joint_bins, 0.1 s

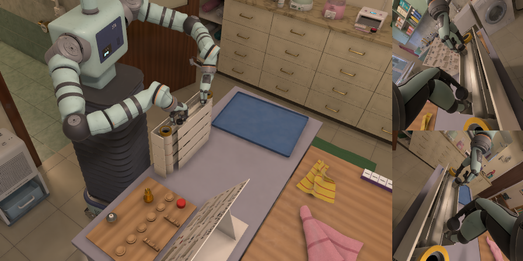R joints 47 58 -45 112 91 -73 25, 448 -151 1098, -1 -2 -100, 61 79 -2, 21, tips 12 16 104, 13 63 106, 5 36 61. L joints 65 36 -58 88 102 -72 3, 489 15 1099, 0 2 -100, -28 96 2, 21, tips 12 -16 104, 13 -63 106, 5 -36 60. Torso joints 407. Base. Camera 821 -1034 1968, -23 68 -69, 93 36 4

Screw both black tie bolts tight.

132 120 130 110 163 108 79 68 128 128 128 128 128 128 128 128 128 130 129 121 142 96 120 196 67 128 128 128 128 128 128 128 128 128 128 128 128 128
